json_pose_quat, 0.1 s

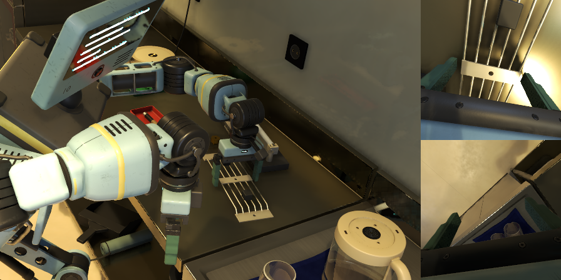R 424 -338 211, 0 0 -100, 0 100 0, 110. L 588 118 20, 0 0 -100, -95 -33 0, 110. Base. Camera 415 -1079 881, 6 85 -53, 99 -1 11
{"right": {"position": [0.424, -0.338, 0.211], "rotation": [0.000, 0.000, 1.000, 0.000], "gripper": 0.110}, "left": {"position": [0.588, 0.118, 0.020], "rotation": [0.001, -0.815, 0.580, 0.001], "gripper": 0.110}, "base": [0.000, 0.000, 0.000]}

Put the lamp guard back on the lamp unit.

{"left": {"position": [0.589, 0.119, 0.018]}}
